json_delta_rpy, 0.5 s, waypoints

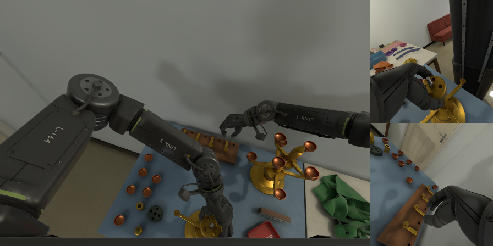R 504 -181 182, 0 0 -100, 34 94 0, 18, tips 13 24 104, 20 54 105, 5 54 105, -9 34 56, -18 33 50. L 173 -74 221, -29 25 -92, 65 76 0, 53, tips 12 -8 104, 20 -73 106, 5 -73 105, -8 -36 47, -18 -35 43. Base. Head 0 54. Camera 128 -2 790, 58 0 -81, 0 -100 0

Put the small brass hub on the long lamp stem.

{"right": {"position": {"x": -0.1, "y": 0.0, "z": 0.1}, "rotation": {"roll": -0.1, "pitch": 0.0, "yaw": 0.0}, "thumb": {"thumb_x": 0.1, "thumb_y": -0.2, "thumb_z": 0.0}, "index": {"index_x": 0.0, "index_y": 0.1, "index_z": 0.0}, "middle": {"middle_x": 0.0, "middle_y": 0.1, "middle_z": 0.0}, "little": {"little_x": -0.5, "little_y": 0.1, "little_z": -0.7}}, "left": {"position": {"x": 0.3, "y": -0.4, "z": -23.7}, "rotation": {"roll": 0.0, "pitch": 0.0, "yaw": 0.7}, "grip": 0.47, "thumb": {"thumb_x": 3.4, "thumb_y": -34.2, "thumb_z": -8.1}, "index": {"index_x": -1.5, "index_y": 17.8, "index_z": -2.0}, "middle": {"middle_x": -0.2, "middle_y": 17.8, "middle_z": -3.3}, "ring": {"ring_x": -0.1, "ring_y": -0.1, "ring_z": -0.3}, "little": {"little_x": 0.3, "little_y": -0.1, "little_z": 0.1}}, "head": {"pan": 0.1, "tilt": 0.0}}
